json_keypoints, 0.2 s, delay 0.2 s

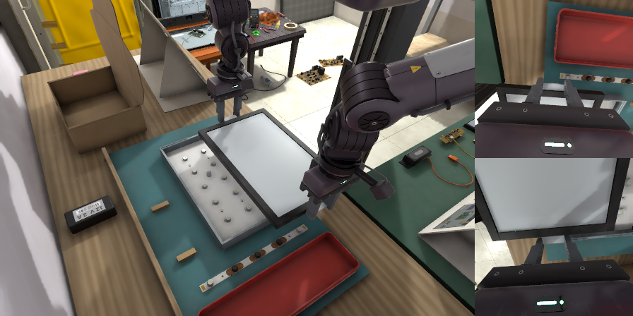R 402 0 76, 4 0 -100, 99 12 4, 39. L 359 364 79, 2 0 -100, 99 12 2, 39. Base. Camera 680 616 593, -31 -63 -71, -90 43 2
{"right": {"points": [397.2, -0.4, 196.3, 372.4, -3.4, 75.2, 431.2, 3.6, 77.5]}, "left": {"points": [356.7, 363.4, 199.1, 388.8, 367.1, 79.8, 330.0, 360.1, 78.5]}, "base": [0.0, 0.0, 0.000]}

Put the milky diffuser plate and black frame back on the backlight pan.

{"right": {"points": [476.2, -16.9, 195.3, 466.7, -18.6, 75.2, 487.1, -16.4, 75.3]}, "left": {"points": [432.3, 346.0, 198.3, 444.7, 347.2, 78.6, 424.9, 344.9, 78.1]}}
